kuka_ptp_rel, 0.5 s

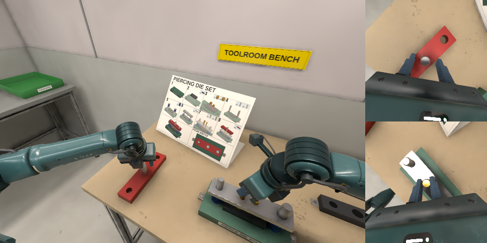R joints 68 45 -75 126 -115 80 33, 403 -92 983, 26 26 -93, 71 -71 0, 19. L joints 56 53 -68 114 -131 87 76, 474 250 923, 35 12 -93, 33 -95 0, 52. Torso joints 442. Base. Camera 115 19 1388, 80 18 -57, 22 -98 0

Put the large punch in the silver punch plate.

R: PTP_REL {A1 -1.46, A2 0.05, A3 -0.93, A4 -0.42, A5 -1.90, A6 -1.22, A7 -0.22}
R: GRIP(1.4)
